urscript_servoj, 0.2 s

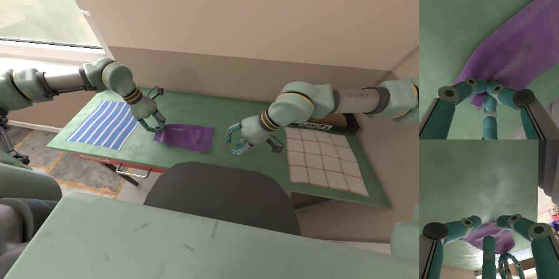R joints 96 37 -103 129 -110 61 131, 374 -28 813, 0 47 -89, -57 73 38, 25, tips 0 -20 147, 18 10 147, -18 10 147. L joints 96 66 -105 114 -100 78 -68, 425 277 785, 0 -33 -94, 0 -94 33, 3, tips 0 4 147, 10 -5 147, -12 -5 147. Torso joints 220. Base. Head 10 56. Camera 95 13 1244, 55 10 -83, 17 -99 0
servoj([1.6804, 0.6461, -1.7902, 2.2546, -1.9131, 1.0677, 2.2852]) # right
rq_move(210) # right
set_thumb([0.000, -0.020, 0.147]) # right
set_index([0.018, 0.010, 0.147]) # right
set_middle([-0.018, 0.010, 0.147]) # right
servoj([1.6798, 1.1475, -1.8339, 1.9931, -1.7467, 1.3670, -1.1875]) # left
rq_move(250) # left
set_thumb([0.000, 0.004, 0.147]) # left
set_index([0.010, -0.005, 0.147]) # left
set_middle([-0.012, -0.005, 0.147]) # left
set_torso([0.220])
set_base([0.000, 0.000, 0.0000])
set_head([0.1727, 0.9759])

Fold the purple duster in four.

servoj([1.7130, 1.2006, -1.8485, 1.9455, -1.7464, 1.4401, -1.3098]) # left
rq_move(178) # left
set_thumb([0.000, -0.028, 0.123]) # left
set_index([-0.027, 0.016, 0.113]) # left
set_middle([0.025, 0.015, 0.114]) # left
set_base([0.000, 0.000, -0.0001])
